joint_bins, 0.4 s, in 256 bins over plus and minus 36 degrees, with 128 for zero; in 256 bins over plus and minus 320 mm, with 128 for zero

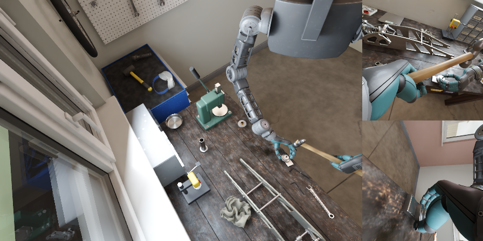R joints 2 14 -42 82 74 -32 -133, 415 57 27, 67 36 -65, -42 91 8, 42, tips 15 18 125, 21 76 126, 4 75 125, -13 71 122. L joints 5 45 -18 95 84 -70 6, 420 237 160, -51 -54 -67, -86 38 34, 0, tips 11 -59 111, 20 -40 110, 5 -39 70, -9 -37 63. Torso joints 664. Base. Camera 968 -103 1243, -43 -35 -83, -36 91 -20

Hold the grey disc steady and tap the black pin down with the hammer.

126 129 128 130 128 129 128 104 128 127 128 128 128 128 128 128 128 128 129 128 128 128 128 128 128 128 128 0 128 128 128 128 128 128 128 128 128 128 128 128 128 128 128 128
